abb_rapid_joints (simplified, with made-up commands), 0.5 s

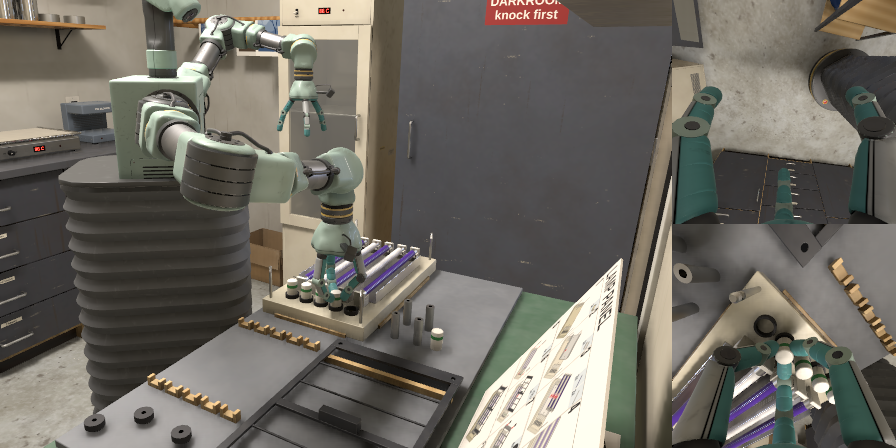R joints 80 77 -92 125 -129 97 45, 356 -376 924, 1 0 -100, -90 43 -1, 14, tips 0 -15 145, 13 8 145, -12 8 145. L joints -21 126 25 112 -87 92 -84, 392 378 1141, 0 0 -100, 0 -100 0, 142, tips 0 82 147, 71 -41 147, -71 -41 147. Torso joints 403. Base. Camera 173 -1279 1359, 19 93 -30, 98 -19 2
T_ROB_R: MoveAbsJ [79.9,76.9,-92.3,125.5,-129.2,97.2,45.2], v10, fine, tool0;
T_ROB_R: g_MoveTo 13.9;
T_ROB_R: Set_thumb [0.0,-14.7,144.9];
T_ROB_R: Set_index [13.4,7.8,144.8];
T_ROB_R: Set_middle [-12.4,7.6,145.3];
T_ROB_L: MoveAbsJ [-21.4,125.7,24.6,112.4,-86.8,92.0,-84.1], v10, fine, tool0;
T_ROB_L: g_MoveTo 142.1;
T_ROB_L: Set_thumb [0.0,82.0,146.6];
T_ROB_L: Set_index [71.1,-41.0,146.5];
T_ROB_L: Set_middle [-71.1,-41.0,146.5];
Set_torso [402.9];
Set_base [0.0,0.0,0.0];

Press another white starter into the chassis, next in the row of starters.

T_ROB_R: MoveAbsJ [80.0,77.0,-92.1,125.7,-129.0,97.6,44.9], v10, fine, tool0;
T_ROB_R: g_MoveTo 11.4;
T_ROB_R: Set_thumb [0.0,7.4,131.5];
T_ROB_R: Set_index [-13.0,-7.7,125.6];
T_ROB_R: Set_middle [14.9,-8.8,125.1];
T_ROB_L: MoveAbsJ [-21.2,125.7,24.6,112.5,-86.8,92.1,-84.1], v10, fine, tool0;
